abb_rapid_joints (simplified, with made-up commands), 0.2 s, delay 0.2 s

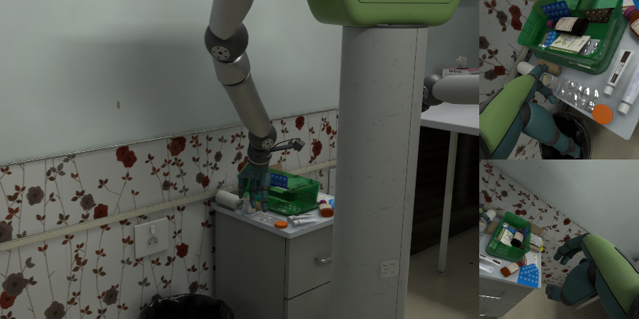R joints -24 22 -7 109 10 -24 8, 416 -236 255, 36 7 -93, 91 16 37, 44, tips 15 17 124, 23 76 125, 6 76 125, -10 40 66, -21 39 60. L joints 46 1 -118 33 38 -26 78, 522 53 55, -17 4 -98, -98 11 17, 96, tips 15 12 123, 27 -143 97, 4 -81 125, -18 -145 97, -28 -104 102. Camera -1028 581 607, 93 -28 -25, -29 -96 1
T_ROB_R: MoveAbsJ [-23.9,21.5,-7.1,109.3,10.1,-23.5,7.8], v10, fine, tool0;
T_ROB_R: g_MoveTo 44.1;
T_ROB_R: Set_thumb [15.0,17.1,124.1];
T_ROB_R: Set_index [23.4,76.1,125.5];
T_ROB_R: Set_middle [6.0,76.4,125.2];
T_ROB_R: Set_ring [-9.7,40.2,66.0];
T_ROB_R: Set_little [-21.2,38.9,59.8];
T_ROB_L: MoveAbsJ [46.3,0.7,-117.6,32.8,38.2,-26.1,77.6], v10, fine, tool0;
T_ROB_L: g_MoveTo 96.0;
T_ROB_L: Set_thumb [15.2,12.3,122.9];
T_ROB_L: Set_index [26.7,-143.3,96.6];
T_ROB_L: Set_middle [4.0,-80.8,125.3];
T_ROB_L: Set_ring [-17.9,-145.0,97.2];
T_ROB_L: Set_little [-28.1,-104.4,102.2];

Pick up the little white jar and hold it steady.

T_ROB_R: Set_thumb [15.1,17.7,124.2];
T_ROB_R: Set_index [23.4,76.3,125.5];
T_ROB_R: Set_middle [6.0,76.6,125.2];
T_ROB_R: Set_ring [-10.3,40.3,65.8];
T_ROB_R: Set_little [-20.9,38.9,59.9];
T_ROB_L: MoveAbsJ [42.6,-4.2,-116.6,20.5,45.2,-21.2,68.3], v300, fine, tool0;
T_ROB_L: Set_thumb [15.0,11.9,123.1];
T_ROB_L: Set_index [26.8,-143.4,96.5];
T_ROB_L: Set_middle [4.0,-80.6,125.2];
T_ROB_L: Set_ring [-18.0,-145.1,97.0];
